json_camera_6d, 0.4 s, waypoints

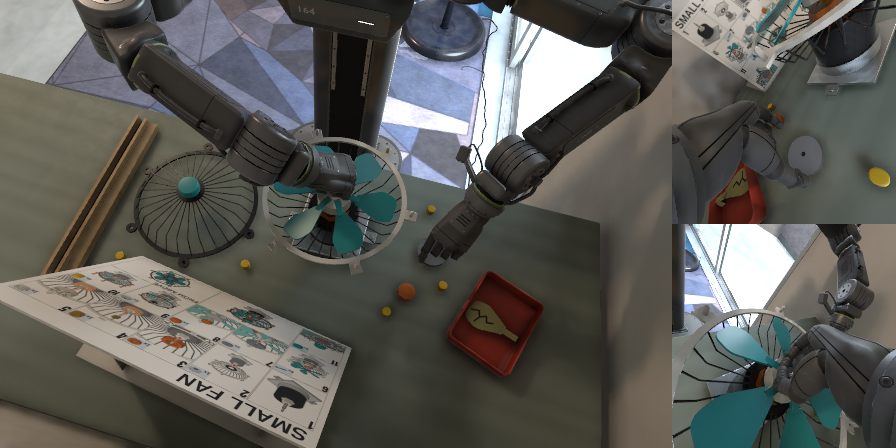R -6 -63 690, -2 37 93, 96 -24 12, 0, tips 15 33 90, 16 41 91, 6 37 57, -8 35 51, -18 34 46. L 185 37 747, -4 43 90, 72 -61 32, 49, tips 12 3 105, 13 -81 105, 5 -37 62, -8 -34 55, -18 -33 50. Base. Camera 732, 4 -42 -90
{"right": {"position": [-0.006, -0.063, 0.690], "rotation": [-0.263, -0.900, 0.348, 0.964, -0.237, 0.117], "gripper": 0.000, "thumb": [0.015, 0.033, 0.090], "index": [0.016, 0.041, 0.091], "middle": [0.006, 0.037, 0.057], "ring": [-0.008, 0.035, 0.051], "little": [-0.018, 0.034, 0.046]}, "left": {"position": [0.185, 0.037, 0.747], "rotation": [-0.688, -0.666, 0.288, 0.725, -0.609, 0.322], "gripper": 0.049, "thumb": [0.012, 0.003, 0.105], "index": [0.013, -0.081, 0.105], "middle": [0.005, -0.037, 0.062], "ring": [-0.008, -0.034, 0.055], "little": [-0.018, -0.033, 0.050]}, "base": [0.000, 0.000, 0.000]}

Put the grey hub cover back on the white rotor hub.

{"right": {"position": [-0.010, -0.074, 0.668], "rotation": [-0.239, -0.904, 0.355, 0.971, -0.216, 0.102], "gripper": 0.000, "thumb": [0.015, 0.037, 0.089], "index": [0.016, 0.038, 0.090], "middle": [0.006, 0.037, 0.053], "ring": [-0.008, 0.034, 0.049], "little": [-0.018, 0.035, 0.043]}, "left": {"position": [0.185, 0.037, 0.747], "rotation": [-0.688, -0.666, 0.289, 0.725, -0.609, 0.321], "gripper": 0.050, "thumb": [0.013, 0.002, 0.104], "index": [0.013, -0.081, 0.105], "middle": [0.005, -0.037, 0.062], "ring": [-0.008, -0.034, 0.055], "little": [-0.017, -0.032, 0.049]}, "base": [0.000, 0.000, 0.000]}
